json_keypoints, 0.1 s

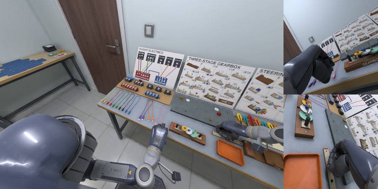R 514 -286 13, 2 3 -100, 58 81 3, 0, tips 18 39 106, 20 51 107, 7 44 68, -10 41 60, -21 40 54. L 373 17 69, 76 -7 -65, -65 -9 -75, 0, tips 21 -44 80, 18 -48 125, 6 -43 74, -10 -40 66, -22 -38 60. Base. Camera 106 34 574, 64 31 -70, 43 -90 0
{"right": {"points": [511.8, -289.8, 133.4, 507.8, -294.6, 13.1, 519.4, -278.3, 13.8], "thumb": [18.2, 38.9, 105.6], "index": [19.8, 50.9, 107.5], "middle": [6.8, 44.1, 68.0], "ring": [-10.1, 41.3, 60.2], "little": [-21.2, 40.2, 54.3]}, "left": {"points": [282.2, 26.2, 146.9, 366.9, 16.5, 61.8, 379.9, 18.3, 76.9], "thumb": [20.8, -43.9, 80.3], "index": [17.6, -48.3, 124.6], "middle": [6.2, -43.1, 74.2], "ring": [-9.9, -40.4, 66.2], "little": [-22.3, -38.3, 60.1]}, "base": [0.0, 0.0, 0.000]}

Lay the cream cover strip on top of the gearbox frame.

{"right": {"points": [511.7, -288.5, 124.1, 507.7, -293.3, 3.8, 519.5, -277.0, 4.5], "thumb": [17.8, 40.3, 105.3], "index": [19.8, 49.6, 106.8], "middle": [6.8, 44.1, 68.1], "ring": [-10.1, 41.2, 60.2], "little": [-21.1, 40.6, 53.8]}, "left": {"points": [282.1, 26.1, 146.9, 366.8, 16.3, 61.9, 379.8, 18.2, 77.0], "thumb": [21.4, -44.4, 80.9], "index": [16.9, -49.2, 125.1], "middle": [6.1, -42.8, 74.8], "ring": [-9.9, -40.6, 66.1], "little": [-22.4, -38.6, 60.6]}, "base": [0.0, -0.2, 0.000]}
